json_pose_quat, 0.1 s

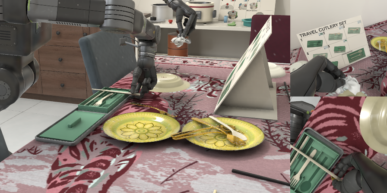R 398 -27 778, -30 -81 -50, 19 47 -86, 10, tips 14 32 124, 23 60 125, 6 55 123, -10 41 59, -22 40 54. L 579 153 954, -13 -41 -91, -95 30 0, 0, tips 19 -41 125, 26 -52 126, 5 -44 124, -10 -43 56, -22 -42 51. Base. Camera 479 -1302 1197, -3 95 -32, 100 3 -1
{"right": {"position": [0.398, -0.027, 0.778], "rotation": [0.085, -0.159, -0.853, 0.490], "gripper": 0.010, "thumb": [0.014, 0.032, 0.124], "index": [0.023, 0.060, 0.125], "middle": [0.006, 0.055, 0.123], "ring": [-0.010, 0.041, 0.059], "little": [-0.022, 0.040, 0.054]}, "left": {"position": [0.579, 0.153, 0.954], "rotation": [0.174, 0.577, -0.788, 0.130], "gripper": 0.000, "thumb": [0.019, -0.041, 0.125], "index": [0.026, -0.052, 0.126], "middle": [0.005, -0.044, 0.124], "ring": [-0.010, -0.043, 0.056], "little": [-0.022, -0.042, 0.051]}, "base": [0.000, 0.000, 0.000]}

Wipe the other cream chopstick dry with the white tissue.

{"right": {"position": [0.398, -0.026, 0.776], "rotation": [0.087, -0.158, -0.851, 0.492], "gripper": 0.016, "thumb": [0.015, 0.032, 0.124], "middle": [0.007, 0.067, 0.125], "ring": [-0.010, 0.041, 0.064], "little": [-0.021, 0.039, 0.058]}, "left": {"position": [0.580, 0.153, 0.954], "thumb": [0.016, -0.051, 0.122], "index": [0.022, -0.043, 0.123], "middle": [0.005, -0.043, 0.123], "little": [-0.021, -0.041, 0.051]}}
